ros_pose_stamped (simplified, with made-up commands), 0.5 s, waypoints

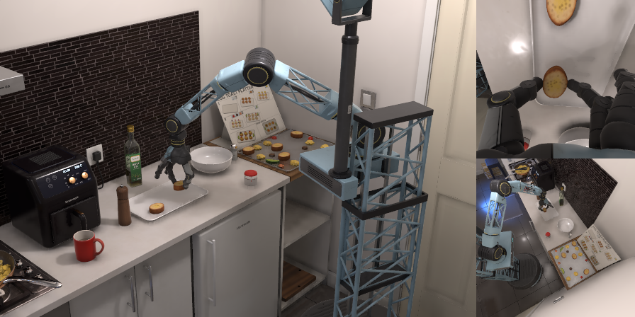R 526 614 95, 0 0 -100, 93 36 0, 45, tips 0 -36 175, 30 110 167, 0 32 178, -30 111 168. Camera -1778 1578 1354, 80 -43 -42, -48 -88 0
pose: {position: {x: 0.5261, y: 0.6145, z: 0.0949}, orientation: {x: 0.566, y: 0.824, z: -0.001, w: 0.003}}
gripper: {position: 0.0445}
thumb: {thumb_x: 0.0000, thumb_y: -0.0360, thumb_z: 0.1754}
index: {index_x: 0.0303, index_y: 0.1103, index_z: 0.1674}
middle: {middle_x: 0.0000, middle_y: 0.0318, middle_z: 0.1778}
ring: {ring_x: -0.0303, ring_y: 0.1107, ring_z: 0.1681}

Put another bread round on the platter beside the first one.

pose: {position: {x: 0.5143, y: 0.6657, z: 0.0514}, orientation: {x: 0.553, y: 0.833, z: 0.003, w: 0.002}}
gripper: {position: 0.0306}
thumb: {thumb_x: 0.0000, thumb_y: -0.0336, thumb_z: 0.1749}
index: {index_x: 0.0303, index_y: 0.1101, index_z: 0.1674}
middle: {middle_x: 0.0000, middle_y: 0.0286, middle_z: 0.1772}
ring: {ring_x: -0.0303, ring_y: 0.1106, ring_z: 0.1681}
